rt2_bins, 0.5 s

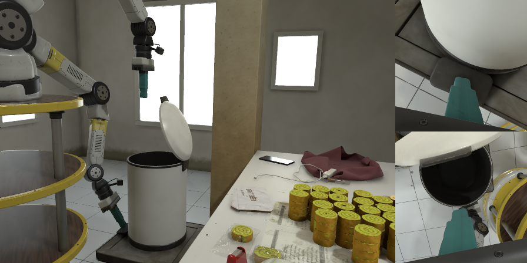R 532 101 900, 0 -1 -100, -66 -75 1, 0. L 452 166 328, 42 -24 -88, -50 -86 0, 0. Camera 191 -1103 965, 43 89 -17, 90 -43 2

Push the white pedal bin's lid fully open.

0 176 86 121 130 128 132 254 128 128 128 128 128 128 255
